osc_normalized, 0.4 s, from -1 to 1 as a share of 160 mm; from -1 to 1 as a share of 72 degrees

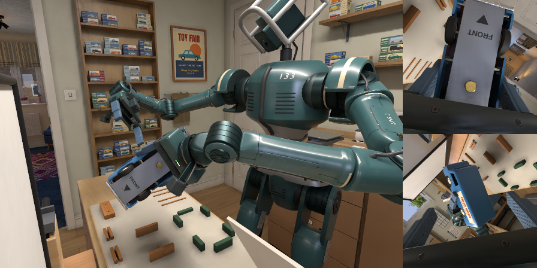R 515 -203 268, 23 82 -52, -61 -29 -74, 110. L 540 -28 205, 23 -88 -41, 39 -30 87, 78. Base. Camera 773 432 390, -63 -75 -21, -76 64 -2

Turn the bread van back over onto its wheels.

[-0.059, 0.245, 0.030, 0.213, 0.038, -0.102, -1.00, 0.134, 0.001, 0.076, -0.071, 0.188, 0.208, -0.24, 0.000, 0.000, 0.000]
